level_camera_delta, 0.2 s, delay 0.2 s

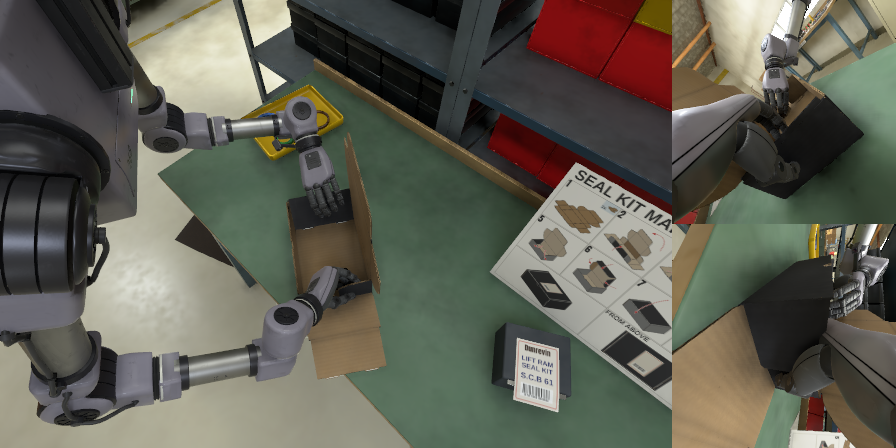R -22 817 319, 72 68 12, -17 0 99, 0, tips 13 38 124, 21 52 124, 5 52 124, -11 52 121, -29 51 110. L -80 781 538, 27 91 -31, -8 34 94, 46, tips 15 -19 124, 23 -79 125, 5 -80 125, -13 -76 122, -34 -77 110. Base. Camera 841, -5 85 52, 100 6 0

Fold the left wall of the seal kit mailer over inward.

R500506499501500499500t504514496i499494498m500496498r500499500l500497499 L506510504520494480489t500495500i500507500m500505500r500505500l502506500 B500500500
